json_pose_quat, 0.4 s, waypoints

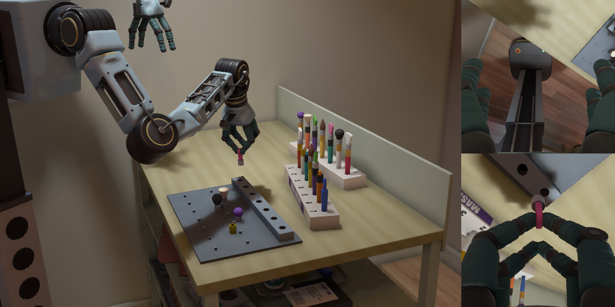R 423 -377 132, 22 6 -97, -22 97 1, 0, tips 19 -7 129, 19 9 130, -19 4 130, -19 -5 130. L 406 -70 389, 0 0 -100, 0 -100 0, 112, tips 19 66 131, 19 -66 131, -19 -66 131, -19 66 131. Base. Camera -635 -1209 610, 72 60 -35, 62 -78 -5
{"right": {"position": [0.423, -0.377, 0.132], "rotation": [0.115, -0.112, 0.987, 0.016], "gripper": 0.000, "thumb": [0.019, -0.007, 0.129], "index": [0.019, 0.009, 0.130], "middle": [-0.019, 0.004, 0.130], "ring": [-0.019, -0.005, 0.130]}, "left": {"position": [0.406, -0.070, 0.389], "rotation": [0.001, -1.000, 0.000, 0.001], "gripper": 0.112, "thumb": [0.019, 0.066, 0.131], "index": [0.019, -0.066, 0.131], "middle": [-0.019, -0.066, 0.131], "ring": [-0.019, 0.066, 0.131]}, "base": [0.000, 0.000, 0.000]}

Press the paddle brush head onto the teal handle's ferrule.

{"right": {"position": [0.484, -0.463, 0.166], "rotation": [0.118, -0.273, 0.954, 0.035], "thumb": [0.019, 0.023, 0.108], "index": [0.019, -0.035, 0.091], "middle": [-0.019, -0.036, 0.089], "ring": [-0.019, 0.036, 0.090]}, "left": {"position": [0.406, -0.070, 0.390]}}
